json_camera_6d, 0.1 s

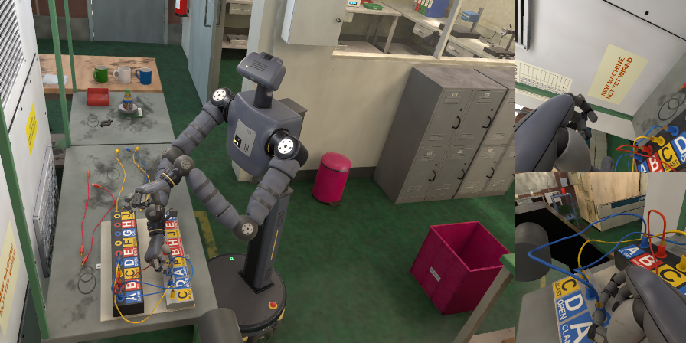R -314 357 1536, 52 84 15, -42 40 -81, 2, tips 19 34 107, 18 57 109, 7 45 62, -10 44 56, -22 42 51. L -395 148 1451, -22 98 -5, 85 21 49, 36, tips 16 -12 111, 15 -82 112, 6 -43 74, -10 -40 66, -22 -39 59. Base. Camera 1237, 14 -82 -55
{"right": {"position": [-0.314, 0.357, 1.536], "rotation": [0.743, -0.356, -0.567, -0.424, 0.405, -0.810], "gripper": 0.002, "thumb": [0.019, 0.034, 0.107], "index": [0.018, 0.057, 0.109], "middle": [0.007, 0.045, 0.062], "ring": [-0.010, 0.044, 0.056], "little": [-0.022, 0.042, 0.051]}, "left": {"position": [-0.395, 0.148, 1.451], "rotation": [-0.487, -0.063, 0.871, 0.846, 0.213, 0.488], "gripper": 0.036, "thumb": [0.016, -0.012, 0.111], "index": [0.015, -0.082, 0.112], "middle": [0.006, -0.043, 0.074], "ring": [-0.010, -0.040, 0.066], "little": [-0.022, -0.039, 0.059]}, "base": [0.000, 0.000, 0.000]}

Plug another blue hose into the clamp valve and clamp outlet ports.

{"right": {"position": [-0.316, 0.364, 1.542], "rotation": [0.743, -0.350, -0.571, -0.425, 0.412, -0.806], "gripper": 0.000, "thumb": [0.020, 0.057, 0.092], "index": [0.023, 0.036, 0.093], "middle": [0.007, 0.046, 0.062], "ring": [-0.010, 0.043, 0.055], "little": [-0.022, 0.042, 0.050]}, "left": {"position": [-0.395, 0.148, 1.451], "rotation": [-0.487, -0.063, 0.871, 0.846, 0.212, 0.488], "gripper": 0.036, "thumb": [0.015, -0.011, 0.111], "index": [0.015, -0.082, 0.112], "middle": [0.006, -0.043, 0.074], "ring": [-0.010, -0.040, 0.065], "little": [-0.021, -0.039, 0.059]}, "base": [0.000, 0.000, 0.000]}
